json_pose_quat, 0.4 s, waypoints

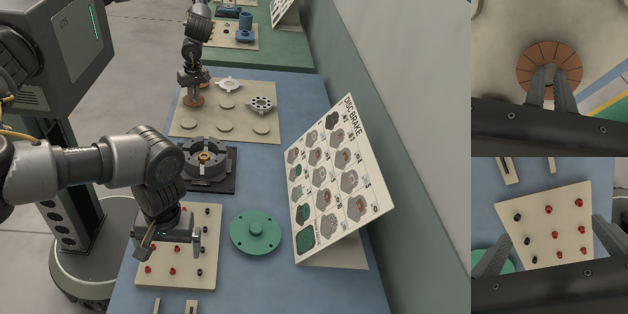R 446 -435 116, 0 0 -100, -100 -5 0, 110. L 368 281 24, 0 0 -100, -84 -54 0, 13. Base. Camera 583 -790 769, -2 72 -70, 99 9 6
{"right": {"position": [0.446, -0.435, 0.116], "rotation": [0.001, -0.724, 0.690, -0.002], "gripper": 0.110}, "left": {"position": [0.368, 0.281, 0.024], "rotation": [0.001, -0.879, 0.478, 0.003], "gripper": 0.013}, "base": [0.000, 0.000, 0.000]}

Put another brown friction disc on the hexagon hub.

{"left": {"position": [0.372, 0.267, 0.095], "rotation": [0.001, -0.879, 0.478, 0.001], "gripper": 0.016}}
